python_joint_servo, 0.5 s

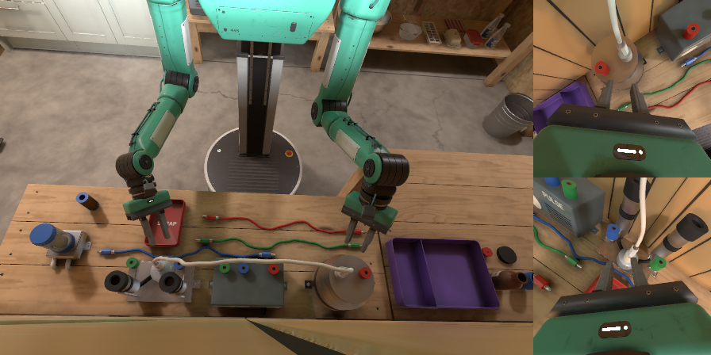R joints -2 2 10 103 34 -53 -68, 602 -266 104, 78 29 -55, 56 -71 42, 32. L joints 15 -4 6 109 4 -90 -48, 628 250 203, 56 -9 -82, -58 -75 -32, 32. Torso joints 808. Base. Camera 800 -24 880, -45 6 -89, -1 100 7
right.servo_j([-0.037, 0.035, 0.169, 1.798, 0.591, -0.920, -1.182])
right.gripper.move(0.032)
left.servo_j([0.258, -0.061, 0.100, 1.909, 0.066, -1.569, -0.830])
left.gripper.move(0.032)
torso.move(0.808)
base.move(0.000, 0.000, 0.000)

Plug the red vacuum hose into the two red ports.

right.servo_j([-0.097, -0.102, 0.006, 1.968, -0.092, -1.056, -1.150])
left.servo_j([0.183, 0.050, -0.065, 1.962, -0.133, -1.613, -0.929])
